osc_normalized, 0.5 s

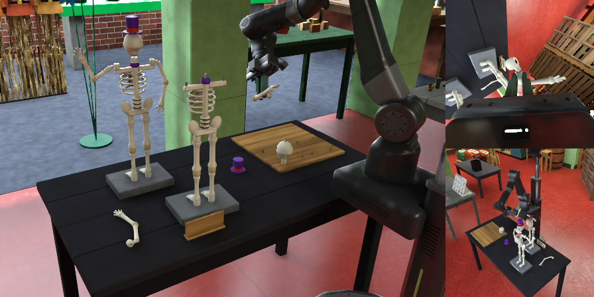R 418 226 342, -61 44 -65, -77 -16 62, 9. Base. Camera -644 1092 814, 74 -50 -44, -55 -83 3

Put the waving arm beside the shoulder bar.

[-0.250, 0.357, 0.571, -0.226, 0.141, -0.304, 1.00, 0.000, 0.000, 0.000]
